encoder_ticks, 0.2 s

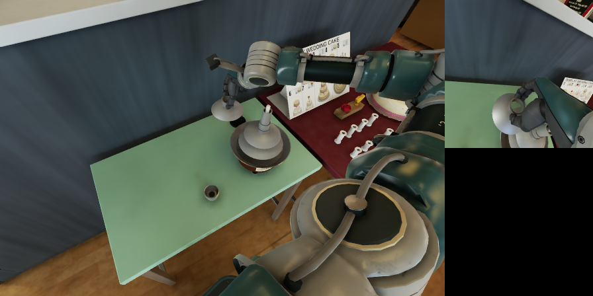R joints 65 92 -75 119 52 -57 83, 480 -399 336, 15 19 -97, 79 -61 0, 33, tips 15 23 124, 23 71 125, 6 71 125, -10 43 56, -22 42 51. Torso joints 812. Base. Head -41 54. Camera 107 -54 784, 44 -38 -81, -65 -76 0
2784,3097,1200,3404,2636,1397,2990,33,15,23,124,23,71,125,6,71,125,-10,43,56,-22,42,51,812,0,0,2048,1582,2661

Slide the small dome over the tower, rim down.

2823,3189,1196,3402,2727,1425,2895,18,16,39,120,22,62,123,6,62,122,-10,43,56,-21,41,52,811,0,0,2048,1583,2661
